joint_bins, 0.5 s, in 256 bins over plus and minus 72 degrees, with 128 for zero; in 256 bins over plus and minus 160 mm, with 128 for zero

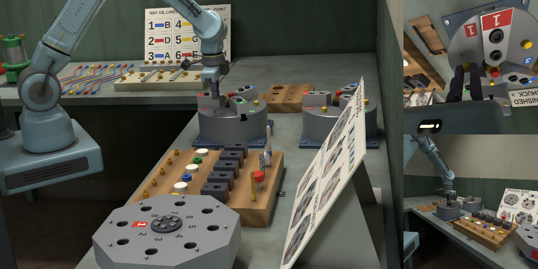R joints 6 33 -18 104 1 52 -6, 533 -162 145, 0 0 -100, 63 77 0, 13. Torso joints 514. Base. Camera -165 -1643 622, 37 86 -35, 90 -43 -9

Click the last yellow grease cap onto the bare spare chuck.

130 131 128 130 130 122 127 0 128 128 128 128
